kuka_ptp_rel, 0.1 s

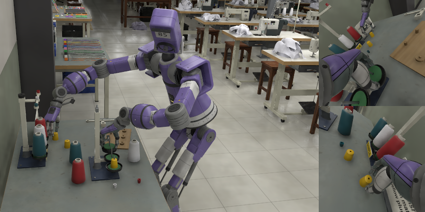R joints 96 45 -91 57 114 -39 -46, 629 -281 44, 0 0 -100, 75 66 0, 39, tips 15 19 124, 24 73 125, 6 74 125, -10 40 66. L joints 97 46 -98 117 45 -45 37, 449 47 76, 0 1 -100, -66 75 0, 53, tips 15 -11 124, 24 -77 126, 6 -79 125, -11 -43 56. Torso joints 425. Base. Camera 1189 1596 985, -52 -77 -37, -84 53 6

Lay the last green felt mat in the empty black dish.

R: PTP_REL {A1 -0.53, A2 -0.22, A3 0.22, A4 -0.29, A5 0.02, A6 0.27, A7 -0.30}
R: GRIP(30.8)
R: SET_index({index_x 0.0, index_y -1.3, index_z 0.0})
R: SET_middle({middle_x 0.0, middle_y -1.2, middle_z 0.0})
L: GRIP(57.0)
